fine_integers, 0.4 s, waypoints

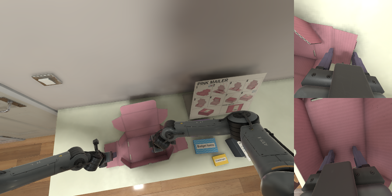R 264 -59 17, 0 19 -98, 100 1 0, 60. L 257 211 33, 7 -14 -99, 4 99 -13, 61. Base. Head -12 68. Camera 217 -12 928, 37 -8 -92, -21 -98 0
26358,-5924,1726,-21118,-21262,-2068,5988,25689,21120,3299,611,30568,-2085,6093,0,0,0,-2082,11789

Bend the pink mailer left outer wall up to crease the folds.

26154,-5666,1056,-21076,-21178,-2193,5987,25399,20670,5699,-80,27964,-8231,6008,-1,1,1,-2086,11789
